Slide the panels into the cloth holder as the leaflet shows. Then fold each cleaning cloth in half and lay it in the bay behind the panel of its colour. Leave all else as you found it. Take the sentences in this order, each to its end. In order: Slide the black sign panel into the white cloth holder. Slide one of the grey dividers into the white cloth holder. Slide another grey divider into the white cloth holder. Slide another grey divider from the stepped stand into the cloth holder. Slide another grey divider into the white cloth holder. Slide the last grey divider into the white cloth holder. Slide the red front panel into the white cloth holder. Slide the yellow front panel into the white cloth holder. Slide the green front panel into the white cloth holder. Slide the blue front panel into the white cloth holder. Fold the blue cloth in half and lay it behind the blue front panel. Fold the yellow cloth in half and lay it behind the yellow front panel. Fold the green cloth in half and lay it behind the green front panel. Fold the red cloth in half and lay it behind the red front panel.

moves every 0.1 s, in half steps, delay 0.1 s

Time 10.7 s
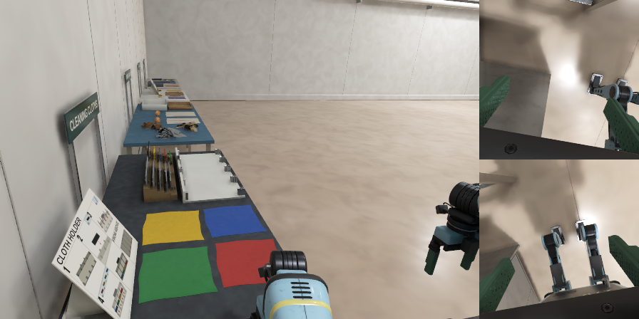C520 R649633413499600499598501520110e714615436 L531660375500600499597500523110e538609298

hold
R500496500 L500496500
R501488499e500488497 L500488500e499492499
R500476497e502476496 L500478497e496484498
R500466497e503464492 L500468497e494474497
R500460500e503458492 L500458500e496468498
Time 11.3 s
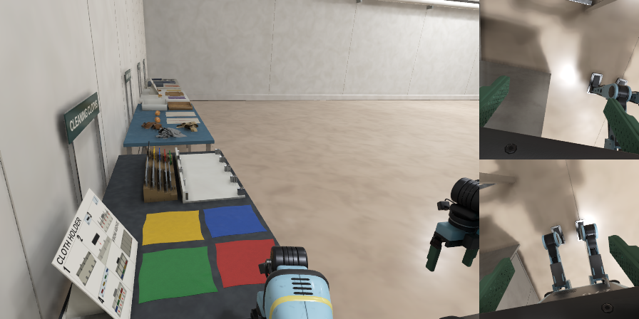C520 R649628413499600499598501521110e714610435 L531655374500600499597500523110e537606298

R500452500e502456490 L501450501e496466501
R500452500e500456492 L500452500e496468498
R500456500501500501500e502458493 L500458500e496468498
R500460500e502460493 L500460500501500501500e496468498
R500460500e502458493 L500460500e496468498
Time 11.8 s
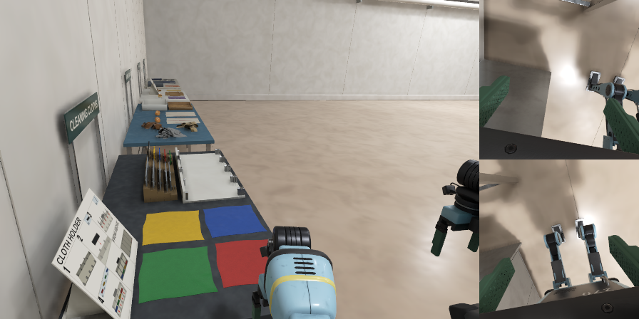C520 R649615413498600500598502521110e714598432 L531642374500600500597500523110e536597298

R500458500e502456493 L500458500e496466501
R500458500e502456493 L500458500e496464501
R500458500e502456493 L499456501e496464501
R500458500e502456493 L499456501e496464501
R500456500e502456493 L500458500e497464500
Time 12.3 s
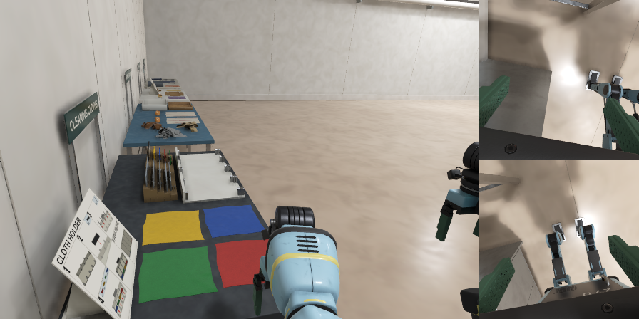C520 R649604412498600500598502521110e715586430 L531630375500600500597500523110e535587298

R500456500e500456492 L501458499e497466500
R500460500501500499500e500460492 L500460500501500499500e496468501
R500462500e502460493 L500460500e494468500
R500458500e503458492 L500458500e494464500
R500456500e503458492 L500456500e494462503
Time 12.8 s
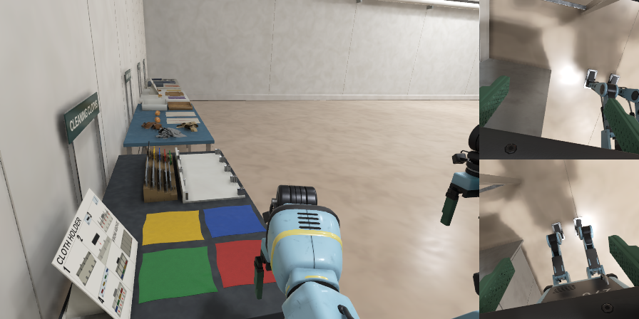C520 R649592412499600501598501521110e715575428 L531619374500600501597500523110e534578298

R500456500e503458492 L500456500e494464503
R500462500e503460492 L500462500e493466504
R499472501e507464493 L500472500e491468503
R498484504497500500500e507476496 L500482503497500500500e493478504
L500496503e494492508
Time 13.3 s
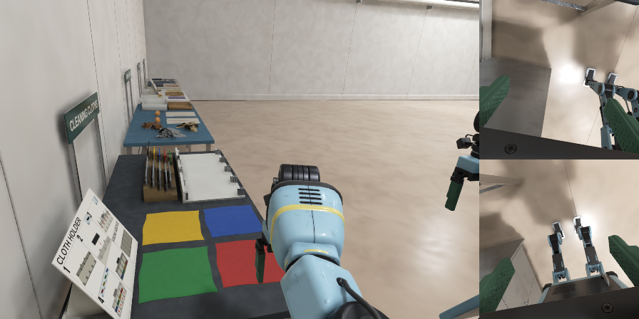C520 R649583413499600500598501521110e716564426 L531609375500600500597500523110e532569299

hold
R500496500
hold
hold
hold
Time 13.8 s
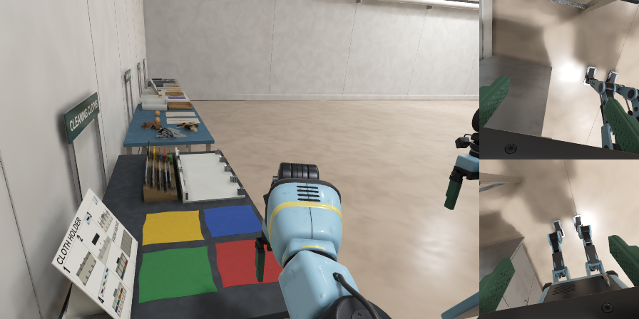C520 R649583413499600499598501520110e717565426 L531610375500600499597500523110e531569299

L500500500 B502500500
B507500500
B512500500
B518500500
B524500500
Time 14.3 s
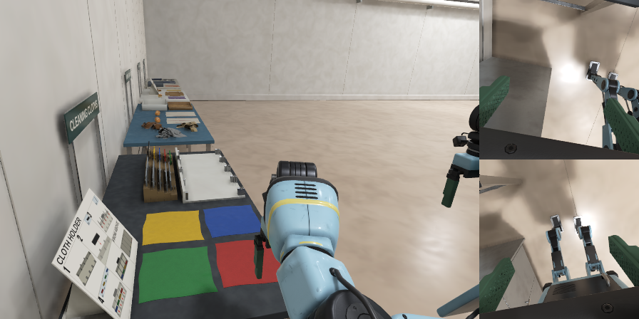C520 R648583417499600500598501520110e716565431 L530610379500600499597500523110e530569304

B529500499
B533500499
B538500500
B543500500
B548500499
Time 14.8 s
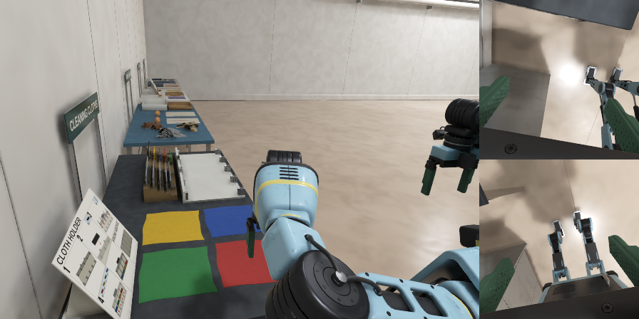C520 R644583436499600500598501520110e711565449 L526610398500600499597500522110e526569323

B552500499
B556500500
B559500500
B562500499
B565500499
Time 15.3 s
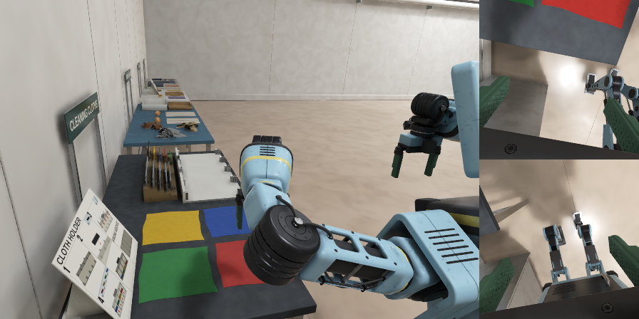C520 R636583470499600500598501520110e705565480 L518610433500600499598500522110e519569354

B567500499
B569500499
B571500499
B572500499
B573500499
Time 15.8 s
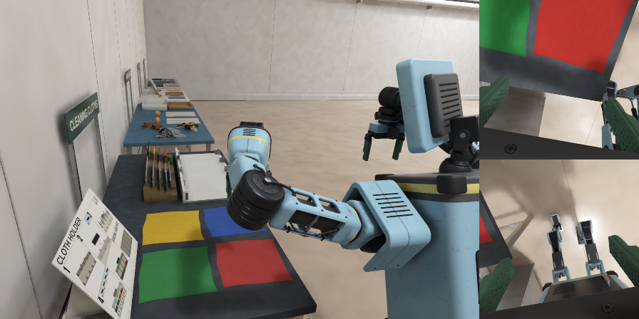C520 R629583505499600499598501520110e696565517 L510610467500600499598500522110e510569392

B574500499
B574500500
B573500500
B572500499
B570500499
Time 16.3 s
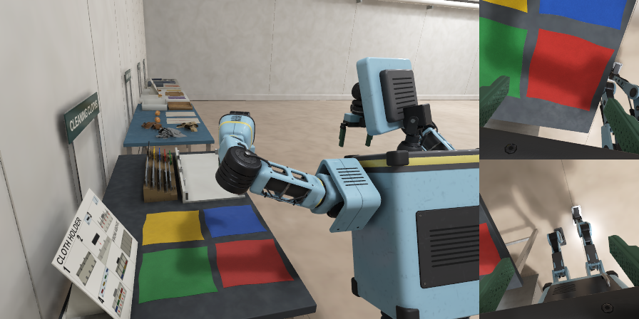C520 R620583544499600499598501519110e688565556 L502610507500600499598500522110e501569431

B568500499
B566500499
B564500499
B562500499
B558500500
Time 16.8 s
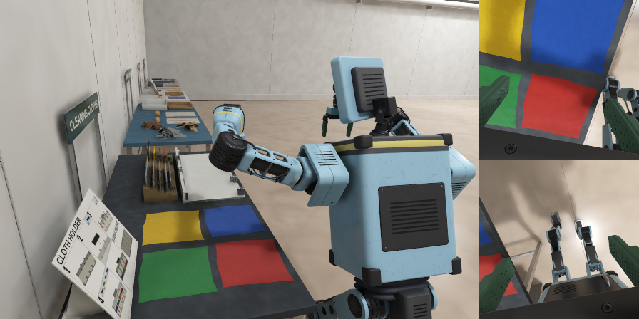C520 R613583579499600499598501519110e680565591 L494610543500600499598500521110e493569467

B554500500
B550500499
B546500499
B541500500
B537500500
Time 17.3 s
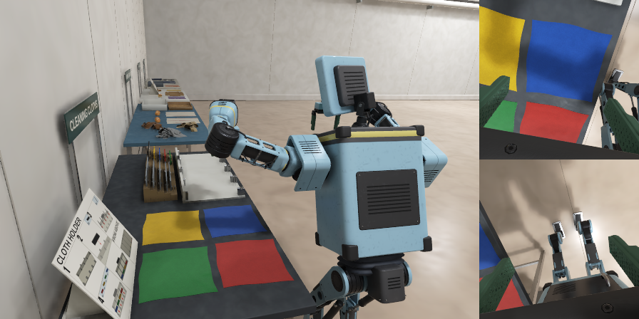C520 R607583608499600499598501519110e675565617 L488610571500600499598500521110e488569493

B532500499
B527500499
B521500500
B516500500
B511500500
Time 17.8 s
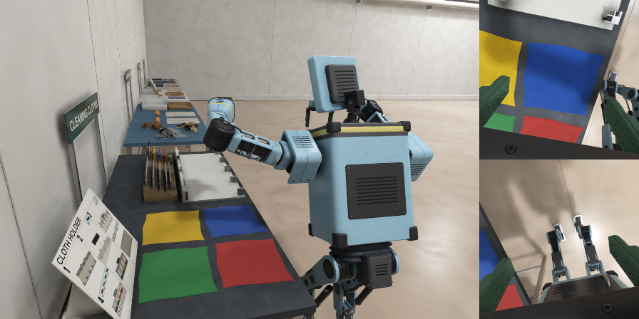C520 R604583620499600499598501519110e672565631 L485610584500600499598500521110e485569507

hold
hold
hold
hold
hold
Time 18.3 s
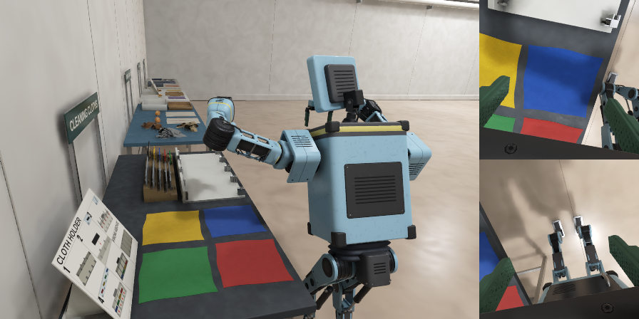C520 R604583620499600499598501519110e672564632 L485610584500600499598500521110e484569508

R500502503
hold
hold
hold
B504500500
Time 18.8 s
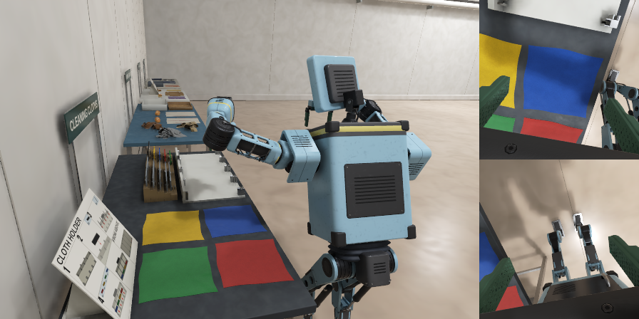C520 R604583620499600499598501519110e672565632 L485610584500600499598500521110e484569508

B514500500
B528500500
B540500500
B550500500
B557500500
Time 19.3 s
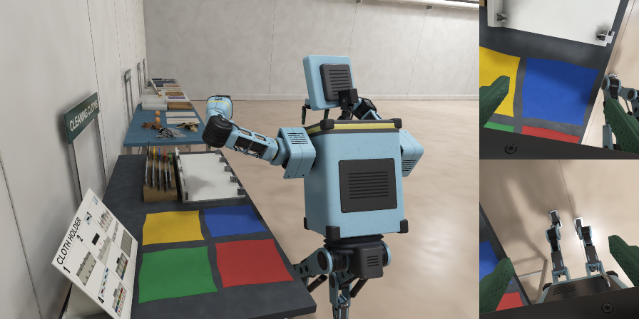C520 R601583636499600500598501519110e668565648 L482610600500600500598500521110e481569524

B561500501
B562500501
B560500500
B556500500
B549500500
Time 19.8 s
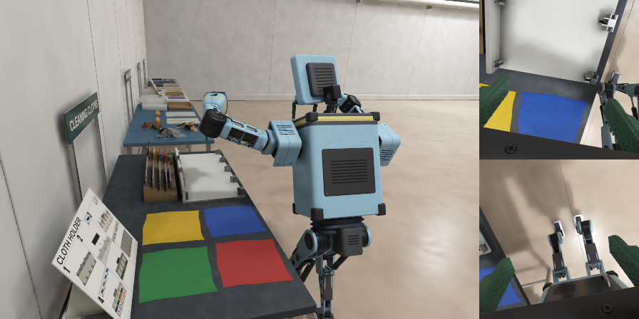C520 R593583669499600499598501519110e661565681 L475610633500600499598500521110e474569557

B540500500
B528500500
B515500500
B505500502
B501499506
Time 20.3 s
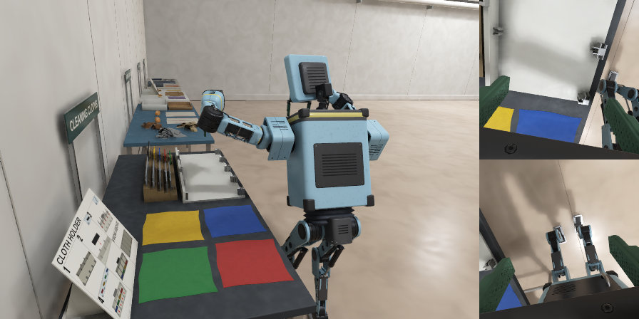C520 R590583682499600499598501519110e658565694 L472610646500600499598500521110e471569570

B502497512
B506495518
B509493525
B511492532
B513491538
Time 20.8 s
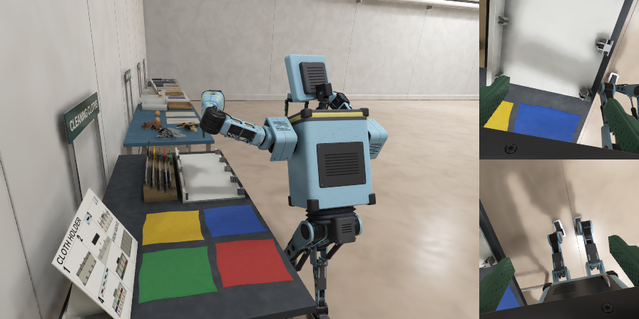C520 R585583684499600499596501528110e652565701 L470610636500600499595500530110e475569562

B514489544
B516488549
B518487555
B519485560
B521484564
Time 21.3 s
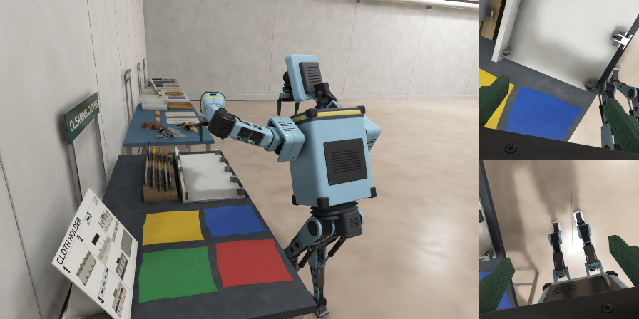C520 R572583687499600499589501545110e634565717 L468610620501600500588500547110e488569547

B522484568
B523483572
B525482576
B526482578
B526481580
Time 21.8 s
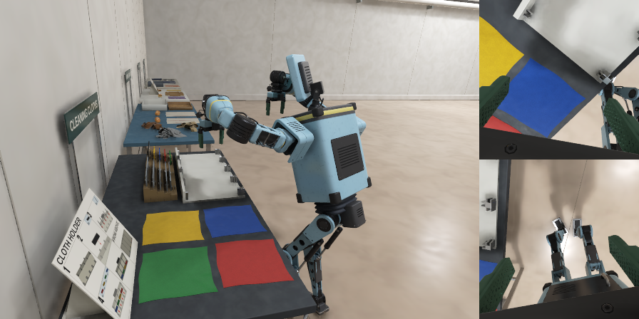C520 R553583688499600499573501568110e604565734 L471610594501600500572500570110e510569530

B527481582
B528481584
B528481584
B527480584
B527480583
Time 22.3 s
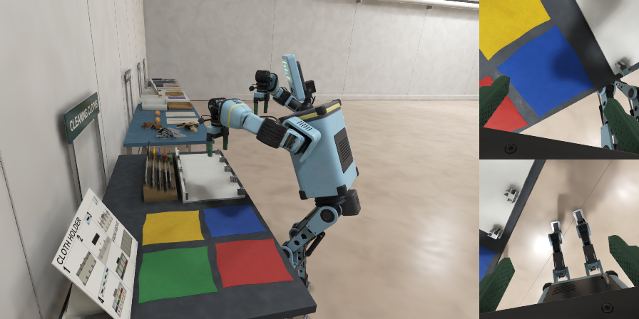C520 R529583681500600499545501589110e565565742 L485610565501600500543500590110e541569519

B527481583
B526481580
B526481578
B525482576
B524483573
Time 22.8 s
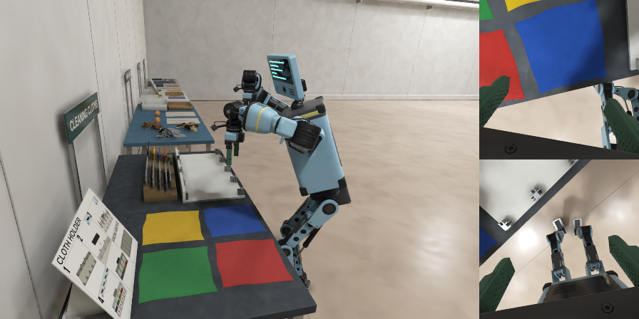C520 R513583671500600499520501598110e527565738 L502610547501600500517500598110e571569517

B523484570
B521485566
B519485561
B518486556
B516488551
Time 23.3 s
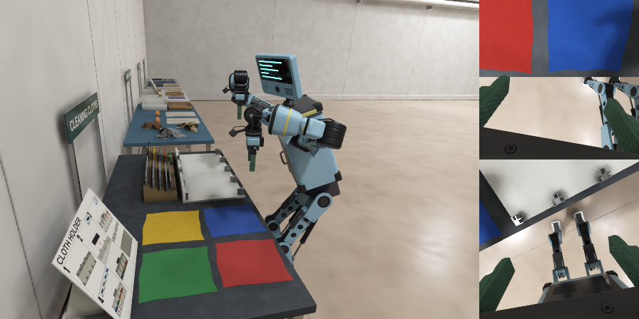C520 R502583658500600499495501600110e499565726 L521610535501600500493500600110e596569523

B515489546
B513490540
B511491533
B508493527
B506495521
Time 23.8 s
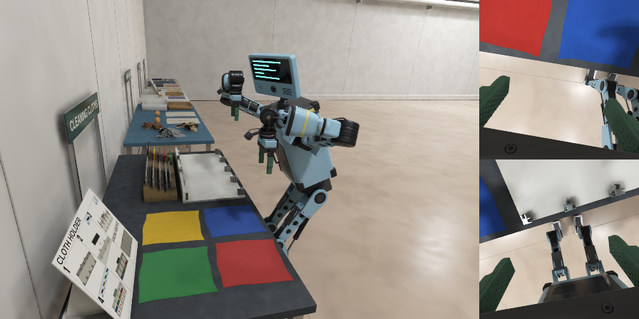C520 R496583649501600499481501598110e484565716 L533610530501600500479500598110e609569529

B504497514
B502498507
hold
hold
hold
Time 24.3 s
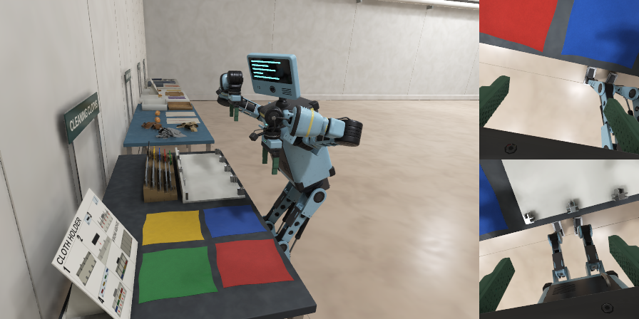C520 R496583647501600499478501598110e482565714 L536610529501600500476500597110e611569531

hold
hold
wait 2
B503501500
B513503500
B528505500
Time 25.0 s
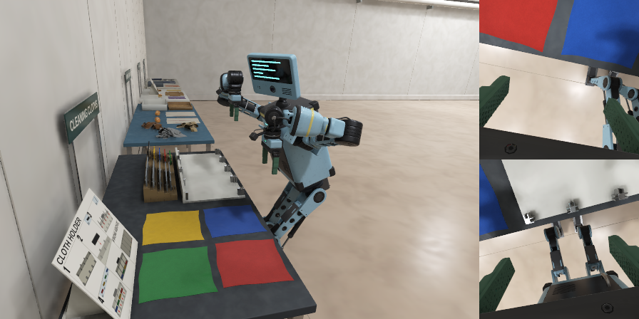C520 R495583646500600499478501598110e480565713 L535609529500600500476500597110e609569530

B542507500
B551509501
B557511501
B558511500
B555510500
